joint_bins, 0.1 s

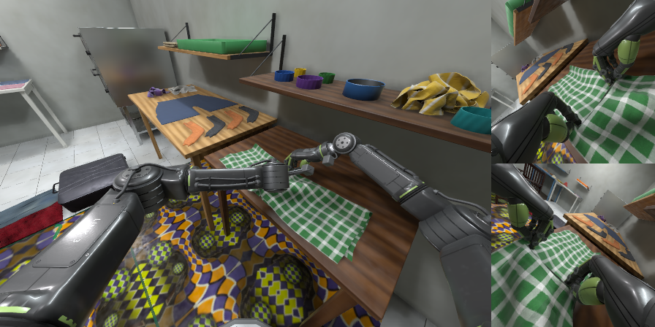R joints 69 42 -61 72 98 -60 -32, 607 -192 797, 3 19 -98, 61 77 17, 0, tips 13 53 120, 26 54 126, 4 66 123, -12 57 121, -27 57 109. L joints 83 4 -89 91 37 -93 100, 531 -72 797, 16 -6 -99, -96 -22 -15, 0, tips 10 -54 118, 23 -50 126, 5 -68 123, -13 -55 122, -28 -56 109. Torso joints 258. Base. Head 0 38. Camera 109 -2 1240, 79 0 -62, 0 -100 0

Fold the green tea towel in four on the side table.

129 130 127 136 124 131 138 0 128 128 128 128 127 128 128 128 128 128 128 128 128 128 128 129 130 130 133 129 125 128 0 128 128 128 128 128 128 128 128 128 128 128 128 128 128 128 128 128 128 128 128 128
